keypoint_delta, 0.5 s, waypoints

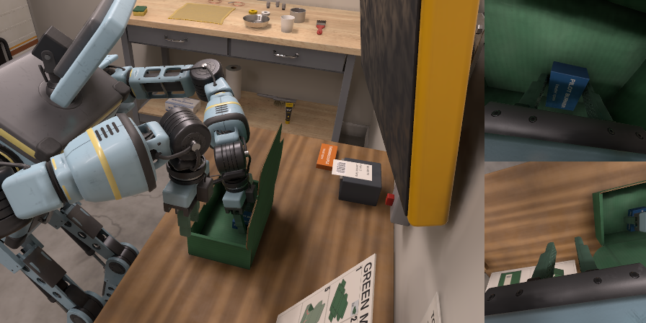R -88 576 567, -1 100 -1, 27 1 96, 32. L 30 783 784, 21 98 -5, 28 -2 96, 59. Base. Camera 803, 2 60 80, 100 -3 0

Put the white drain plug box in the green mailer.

R500500500 L489430505487500513517500507 B500500500
